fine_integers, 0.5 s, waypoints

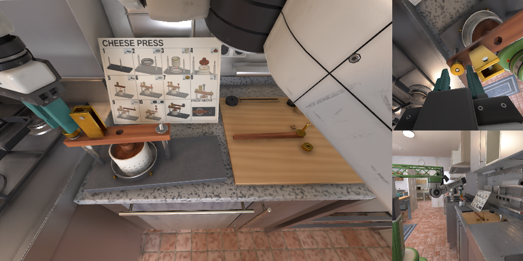R 794 397 198, 0 0 -100, -55 -84 1, 35. Base. Head -14 48. Camera 519 176 410, 65 -16 -74, -24 -97 0
79442,39708,19845,30058,-8959,-46,3527,0,0,0,-2452,8364

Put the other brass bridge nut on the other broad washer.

78959,36908,28448,30569,-7051,-36,4427,2,7,4,-2457,8368
